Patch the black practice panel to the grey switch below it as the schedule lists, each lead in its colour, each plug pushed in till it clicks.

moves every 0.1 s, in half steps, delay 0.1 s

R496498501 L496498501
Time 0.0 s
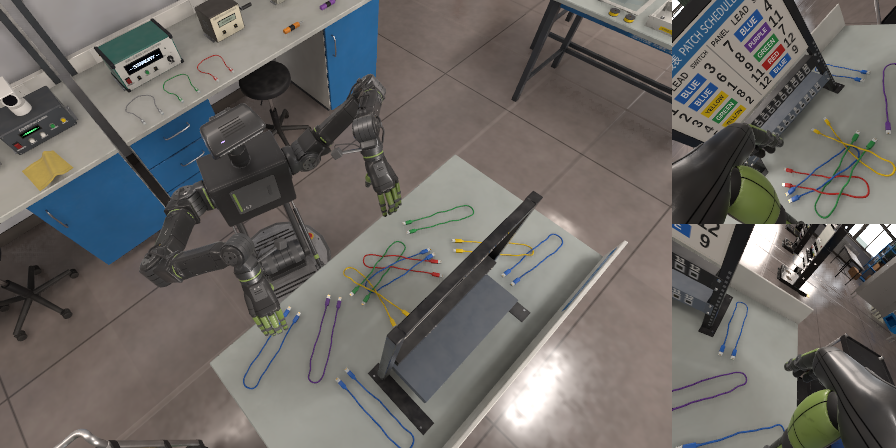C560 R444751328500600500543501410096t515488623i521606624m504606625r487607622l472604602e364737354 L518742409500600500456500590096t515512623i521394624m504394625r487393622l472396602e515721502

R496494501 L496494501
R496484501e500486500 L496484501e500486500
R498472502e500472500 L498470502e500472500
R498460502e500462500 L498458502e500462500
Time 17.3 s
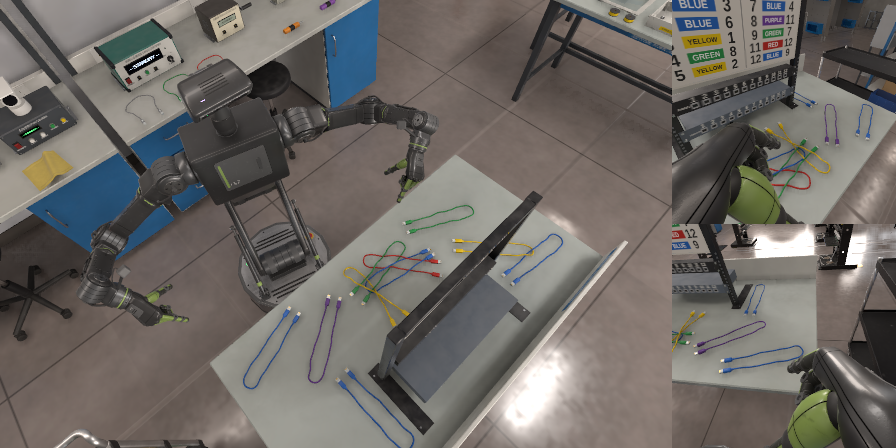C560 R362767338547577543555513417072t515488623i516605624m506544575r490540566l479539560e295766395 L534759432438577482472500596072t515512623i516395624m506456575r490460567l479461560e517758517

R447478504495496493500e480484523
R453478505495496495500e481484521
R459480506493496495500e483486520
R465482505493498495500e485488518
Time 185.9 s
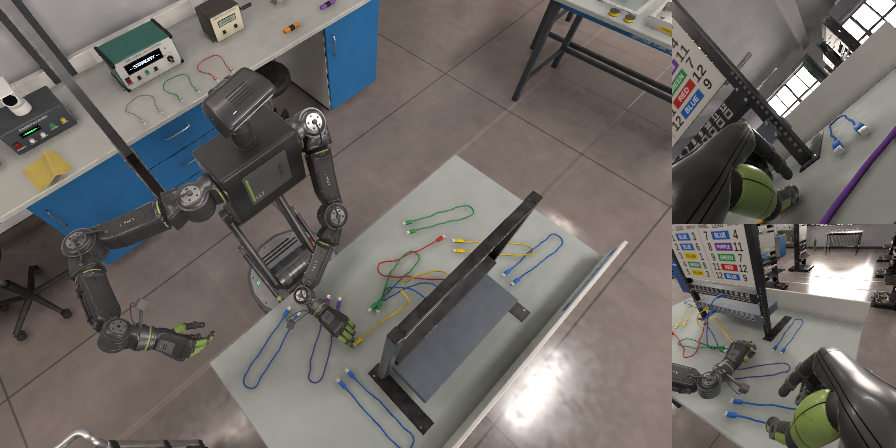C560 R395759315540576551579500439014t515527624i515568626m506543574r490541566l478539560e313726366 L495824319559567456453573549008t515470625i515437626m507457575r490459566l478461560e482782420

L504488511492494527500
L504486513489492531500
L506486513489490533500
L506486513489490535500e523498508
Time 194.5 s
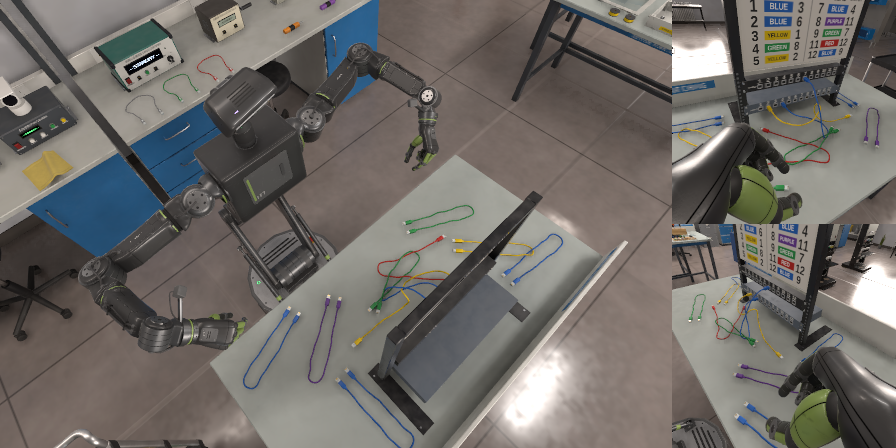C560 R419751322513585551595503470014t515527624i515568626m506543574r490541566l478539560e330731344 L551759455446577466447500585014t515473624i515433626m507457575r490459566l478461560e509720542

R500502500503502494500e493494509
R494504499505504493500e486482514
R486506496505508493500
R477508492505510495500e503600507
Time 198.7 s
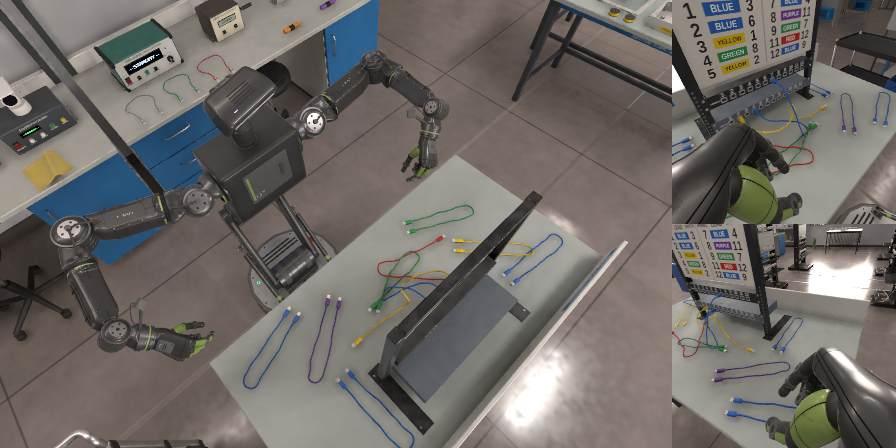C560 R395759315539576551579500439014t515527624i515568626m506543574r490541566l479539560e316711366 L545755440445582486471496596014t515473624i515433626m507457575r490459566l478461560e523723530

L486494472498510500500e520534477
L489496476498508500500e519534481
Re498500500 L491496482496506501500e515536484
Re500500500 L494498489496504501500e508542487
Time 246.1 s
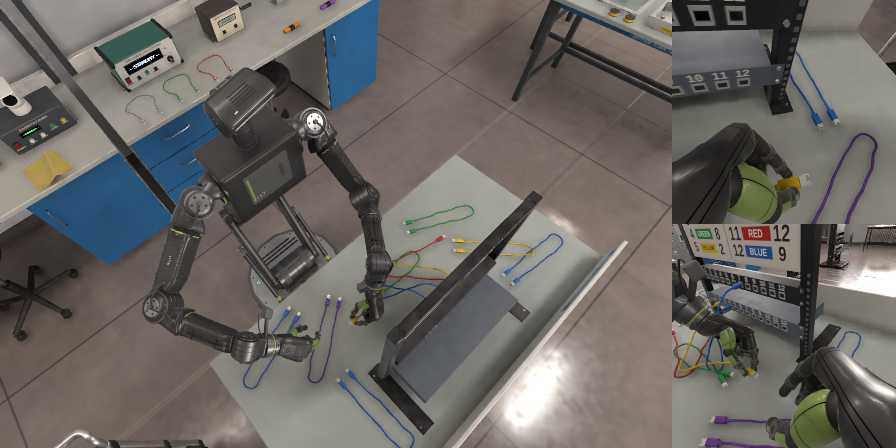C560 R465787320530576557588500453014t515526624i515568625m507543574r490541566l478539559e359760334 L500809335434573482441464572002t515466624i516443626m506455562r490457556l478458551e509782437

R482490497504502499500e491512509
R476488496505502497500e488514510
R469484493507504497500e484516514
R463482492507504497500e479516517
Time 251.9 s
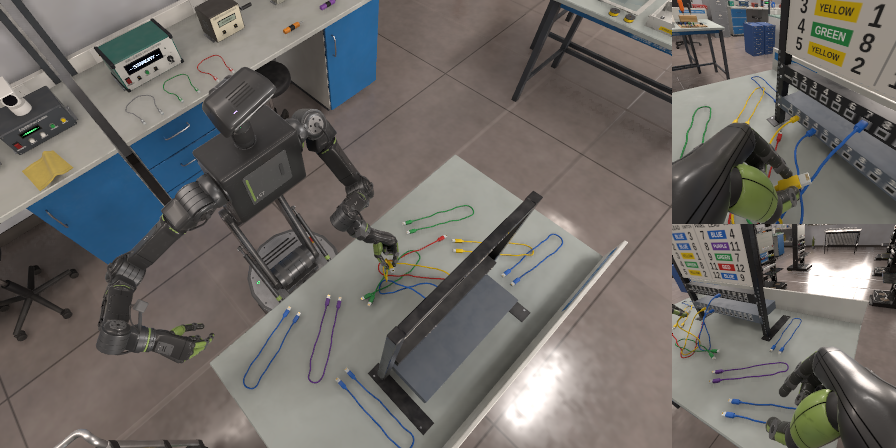C560 R395759314540576551579500439014t515526624i515568625m507543574r490541566l478539559e324760360 L532781371526577441408500460002t516466624i516443626m506455562r490457556l478458551e507791449

L568470494500464500500
L566472492500466500500e498472447
L564478490500468500500e493474450
L558488480500476498500
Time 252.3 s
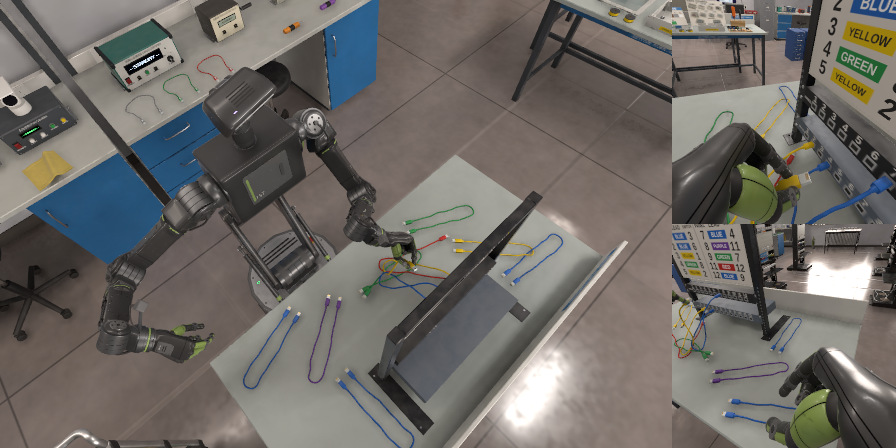C560 R395759314540576551579500439014t515526624i515568625m507543574r490541566l478539559e324760360 L547776369539577450422500438002t516466624i516443626m506455562r490457556l478458551e507785439

L553498472500486498500
L546510464498494500500
L542516460498498500500
L541516460
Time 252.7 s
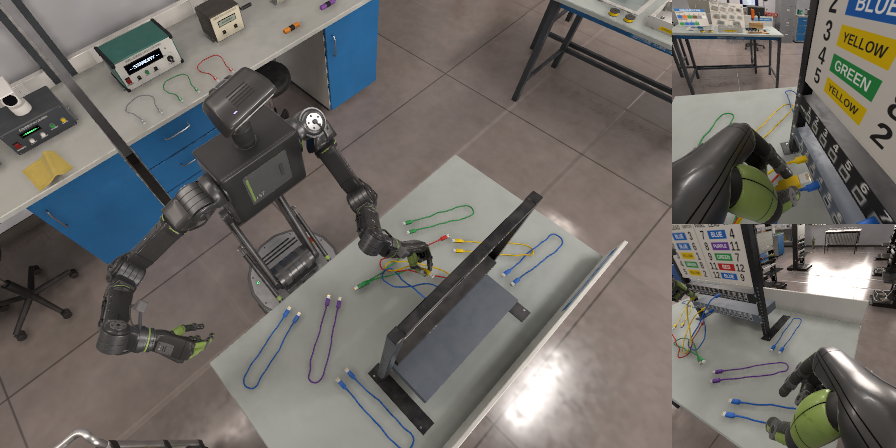C560 R395759314540576551579500439014t515526624i515568625m507543574r490541566l478539559e324761360 L558778361543577453426500432002t516466624i516443626m506455562r490457556l478458551e507780432

L536514463
L526510474
L517506484
L507502495
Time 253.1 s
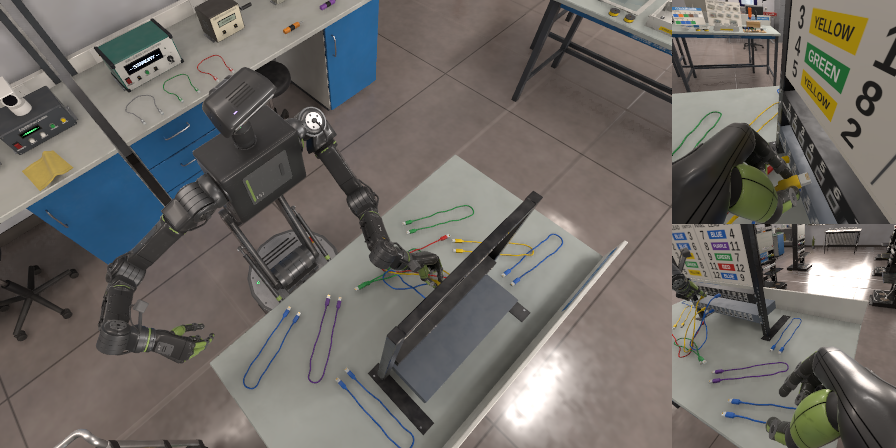C560 R395759314540576551579500439014t515526624i515568625m507543574r490541566l478539559e324761360 L564781355543577453426500433002t516466624i516443626m506455562r490457556l478458551e507776428

L502500500
hold
Lt500484495
hold
hold
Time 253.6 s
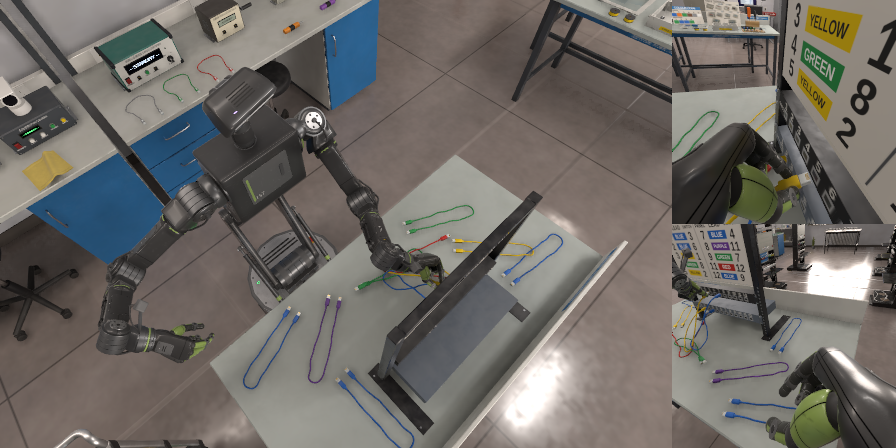C560 R395759314540576551579500439014t515526624i515568625m507543574r490541566l478539559e324761360 L564781354543577453426500433002t516466624i516443626m506455562r490457556l478458551e507776428

hold
hold
hold
hold
hold
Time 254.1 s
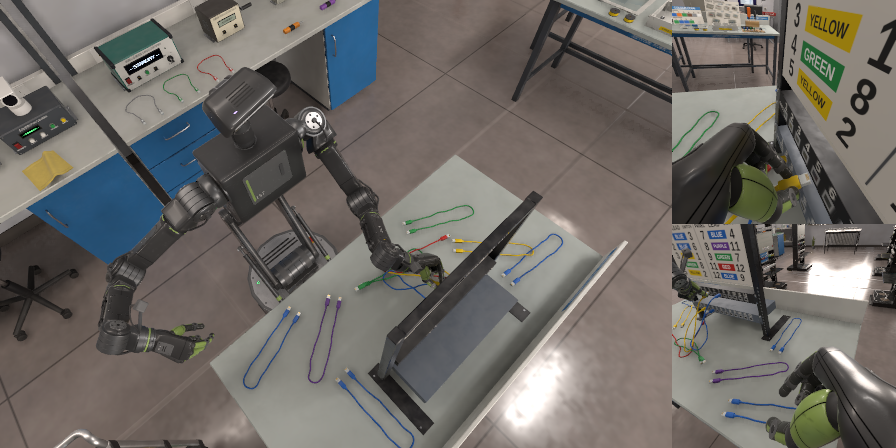C560 R395759314540576551579500439014t515526624i515568625m507543574r490541566l478539559e324761360 L564781354543577453426500433003t516466624i516443626m506455562r490457556l478458551e507776428

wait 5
L504498499514500500500t501481493i504520491
L509498495526500502500t501479492i504522490
L509496493520500501500t501478492
L507496495510500501500
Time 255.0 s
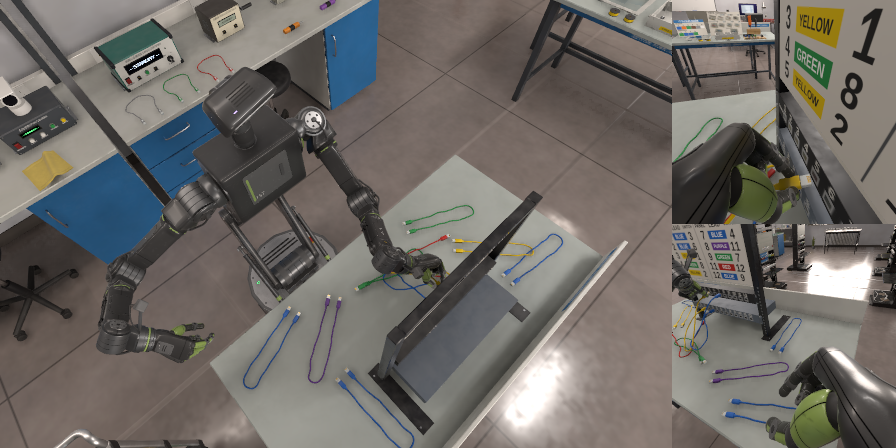C560 R395759314540576551579500439014t515526624i515568625m507543574r490541566l478539559e324761360 L565781354543582462426507433002t514466624i519444626m506455562r490457556l478458551e508771424

Lt503478491
L502496502
hold
Lt505478492
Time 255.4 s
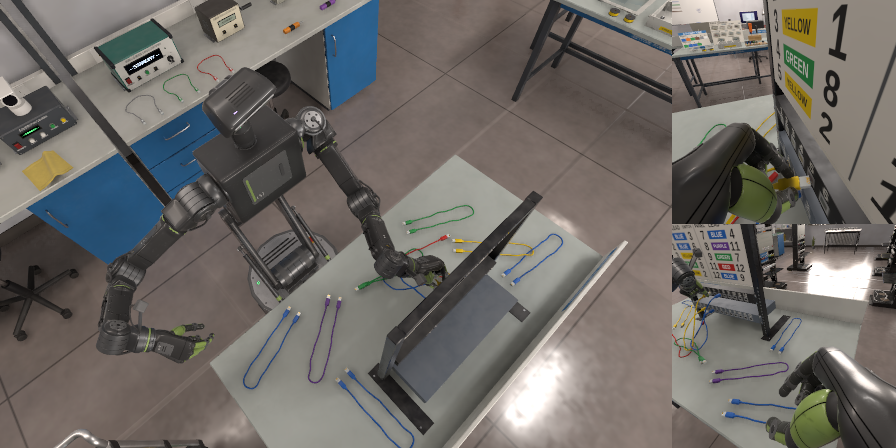C560 R395759314540576551579500439014t515526624i515568625m507543574r490541566l478539559e324761360 L566781353542583464426509433002t514466624i518443626m506455562r490457556l478458551e508770423

hold
hold
hold
hold
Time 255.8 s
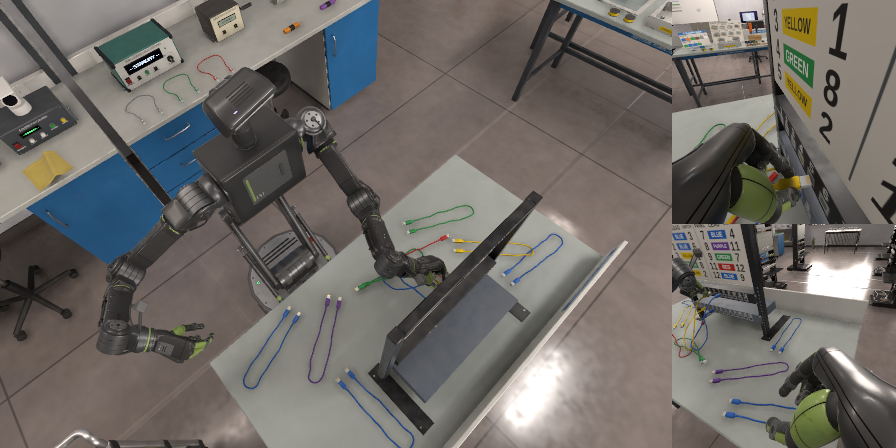C560 R395759314540576551579500439014t515526624i515568625m507543574r490541566l478539559e324761360 L566781353542583464426509433002t515466624i518443626m506455562r490457556l478458551e508770423

hold
hold
hold
hold
Lt505477491
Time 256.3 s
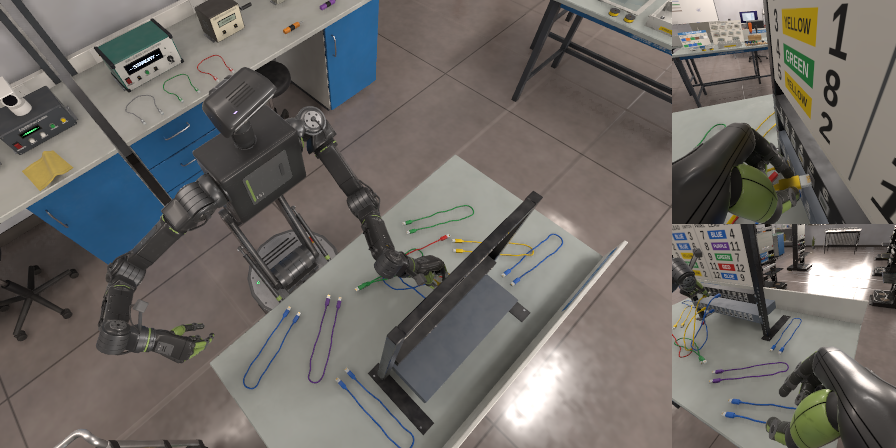C560 R395759314540576551579500439014t515526624i515568625m507543574r490541566l478539559e324761360 L566781353542583464426509433002t515466624i518443626m506455562r490457556l478458551e508770423

Lt504481493i501518492
Lt504483494i501516493
Lt503485495i501514495
Lt501486495i502513495
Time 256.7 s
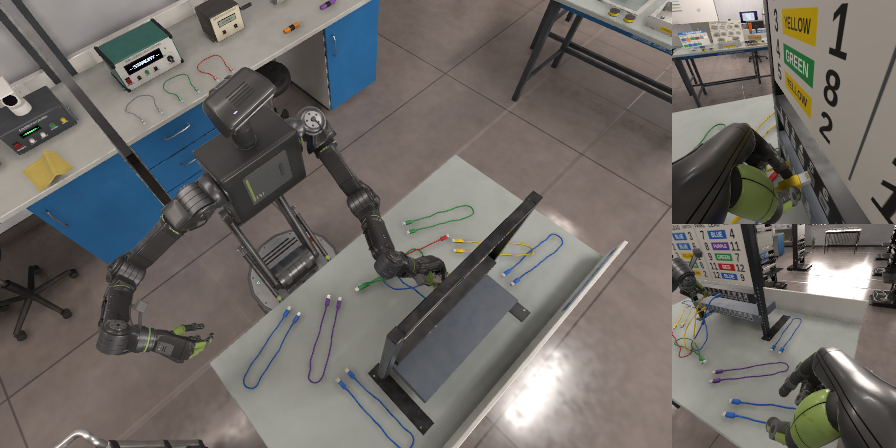C560 R395759314540576551579500439014t515526624i515568625m507543574r490541566l478539559e324761360 L566781353542583464426509433003t518466624i516443625m506455562r490457556l478458551e508770423

Lt500487496
Li502513495
Lt499488497i502512496
hold
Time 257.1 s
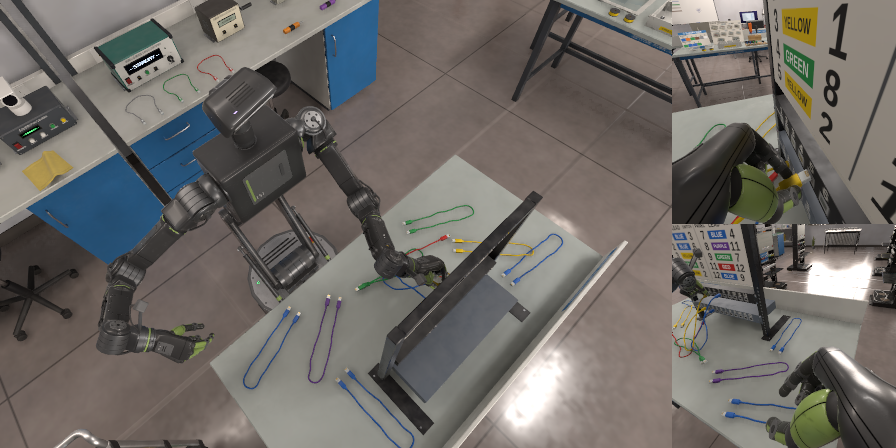C560 R395759314540576551579500439014t515526624i515568625m507543574r490541566l478539559e324761360 L566781353542583464426509433003t518467624i516443625m506455562r490457556l478458551e508770423

Lt499488496
hold
hold
hold
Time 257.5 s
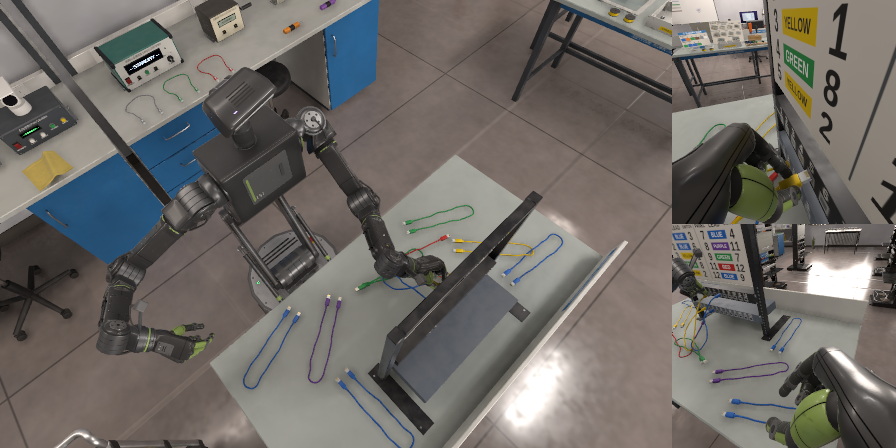C560 R395759314540576551579500439014t515526624i515568625m507543574r490541566l478539559e324761360 L566781353542583464426509433003t517466624i516442626m506455562r490457556l478458551e508770423

Lt499489497
hold
L498498502502500498500
L496504499505500493500
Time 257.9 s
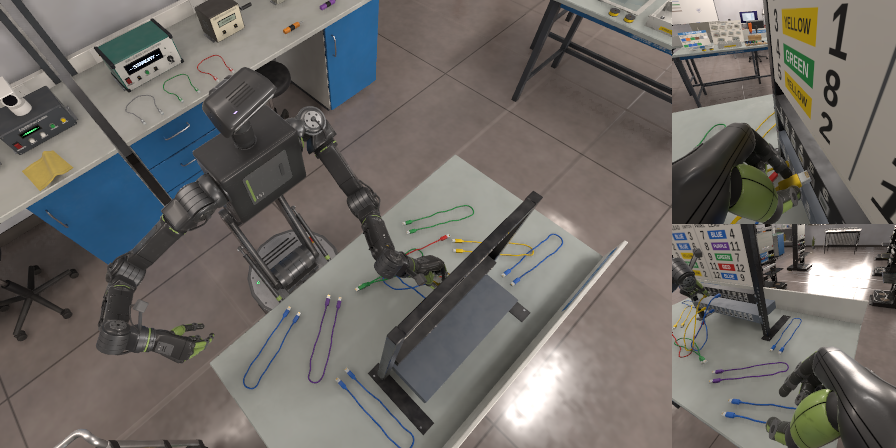C560 R395759314540576551579500439014t515526624i515568625m507543574r490541566l478539559e324761360 L566781353542583464426509433003t517466624i516442626m506455562r490457556l478458551e508770423

L496506499507500491500
L498504502505500493500
hold
L499498504500500500500
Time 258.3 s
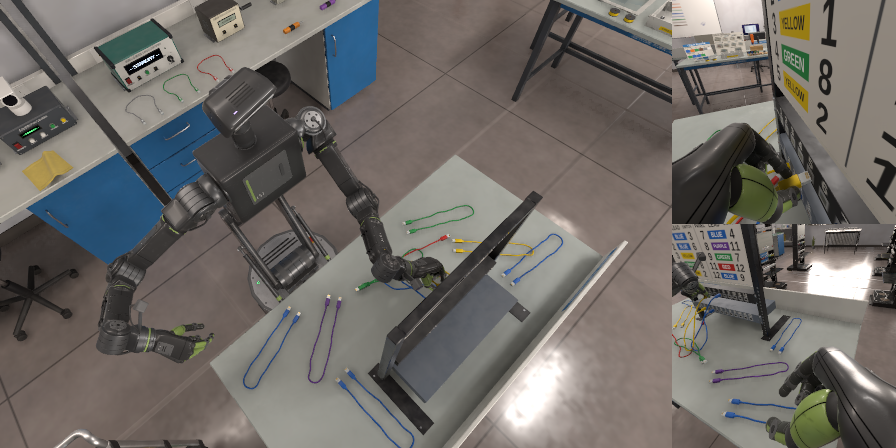C560 R395759314540576551579500439014t515526624i515568625m507543574r490541566l478539559e324761360 L565782353547582468427516434003t517466624i516442626m506455562r490457556l478458551e507770423

hold
L502498502
L505500505
L505500507
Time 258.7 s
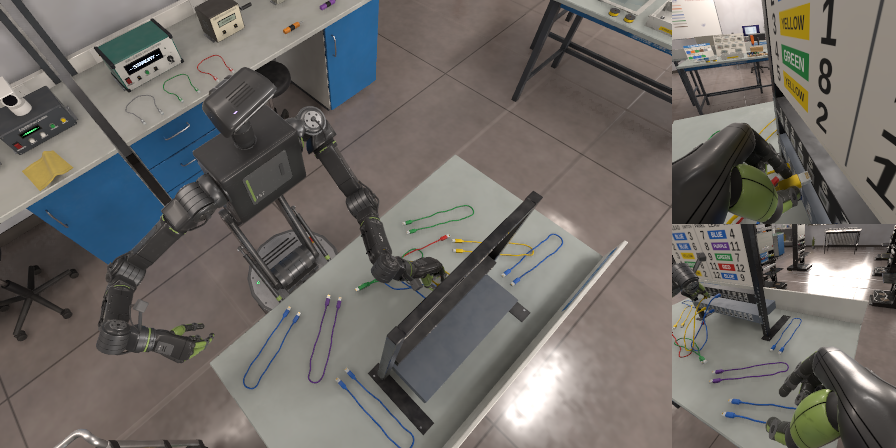C560 R395759314540576551579500439014t515526624i515568625m507543574r490541566l478539559e324761360 L566783353547582468427516434003t517466624i516442626m506455562r490457556l478458551e507770423

hold
L501498504
hold
Lt498489496
hold
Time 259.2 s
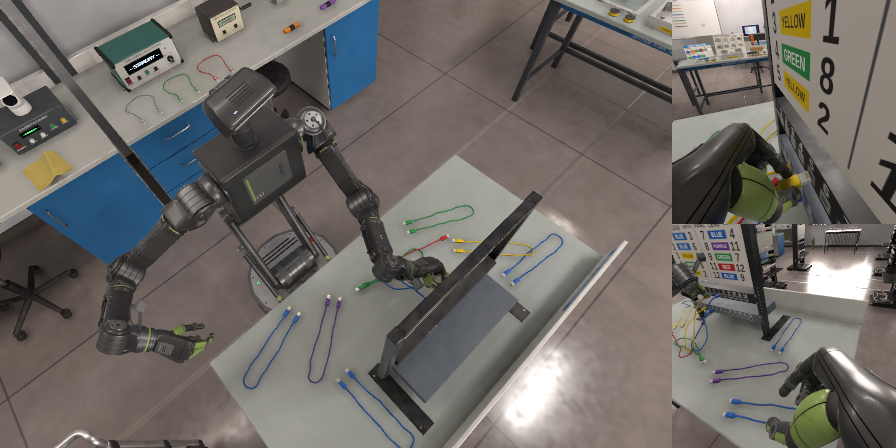C560 R395759314540576551579500439014t515526624i515568625m507543574r490541566l478539559e324761360 L566783353547582468427515434003t516466624i516442626m506455562r490457556l478458551e507770423

L502500502
L504500503
L504498501
L504498499
